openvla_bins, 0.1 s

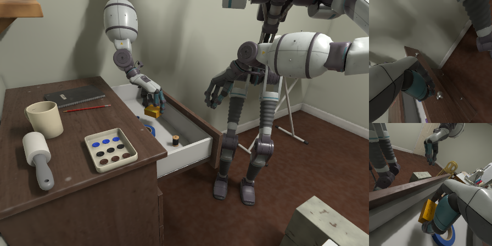R -143 -68 1003, 7 88 46, 85 19 -49, 43, tips 22 14 153, 22 100 154, 8 56 78. L 125 -84 928, -39 92 10, 51 30 -81, 0, tips 22 -47 153, 30 -64 154, 6 -64 154. Camera 557, 4 -85 -52

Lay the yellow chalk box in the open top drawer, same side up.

128 128 128 128 128 128 60 128 128 128 128 128 128 128 128 128 128 129 135 119 136 136 0 128 129 127 128 128 128 128 128 128
